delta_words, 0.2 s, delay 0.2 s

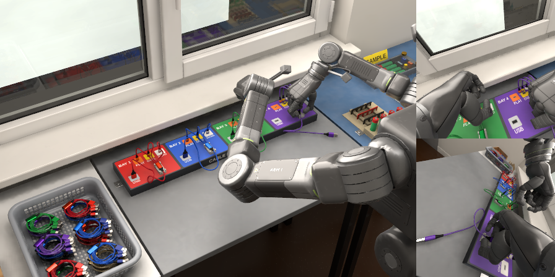R 307 1121 1374, 0 100 -3, -86 -1 -51, 7, tips 17 31 107, 18 64 108, 6 42 71, -10 41 62, -22 39 57. L 162 1054 1375, 29 90 32, 50 14 -85, 6, tips 17 -32 106, 18 -63 108, 6 -44 74, -10 -40 66, -21 -39 60. Base. Camera 1160, 0 67 75, 100 0 0

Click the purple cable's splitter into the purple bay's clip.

R left 3 up 8 away 5 tipaway 2 tipleft 7 open 3t500498499i500501500m500502503r500500503l500500503 L right 0 open 1t500500500i500500500m500500499r500500499l500500500 B500500500
